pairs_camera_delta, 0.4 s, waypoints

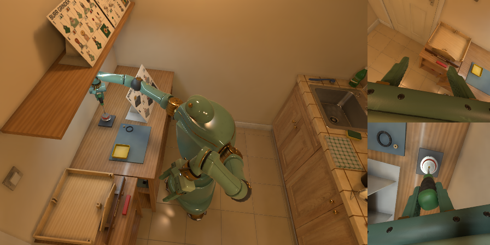R -608 -178 1590, -7 64 77, -94 21 -27, 29. L -70 242 806, -70 56 44, -23 -76 61, 76. Camera 2195, 7 -63 -77

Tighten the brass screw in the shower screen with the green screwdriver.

R: position x=-3 y=+5 z=+6 rotation rx=-0.1 ry=-0.5 rz=-0.1 grip=-29 | L: position x=+0 y=+0 z=+0
